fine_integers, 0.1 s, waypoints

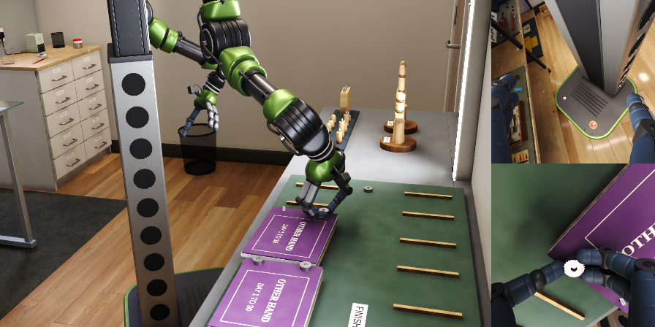R 247 -602 49, -1 1 -100, -96 -27 1, 13, tips 0 -17 129, 12 12 130, -12 14 130. L 79 133 35, -36 -61 -70, -58 74 -35, 126, tips 0 75 145, 12 -74 147, -12 -74 147. Base. Camera -147 -1640 612, 20 91 -37, 97 -23 -4
24731,-60159,4874,-24981,19037,238,1304,0,-1710,12865,1151,1212,12997,-1152,1396,13015,7854,13334,3518,6465,-23934,7266,12610,0,7518,14543,1152,-7408,14653,-1151,-7408,14653,0,0,0

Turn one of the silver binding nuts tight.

24927,-60356,4906,-15629,27207,72,0,0,-1346,12650,1151,994,12907,-1151,980,12806,7920,13332,3517,6457,-23911,7285,12610,0,7519,14542,1152,-7410,14652,-1151,-7410,14652,86,32,-5
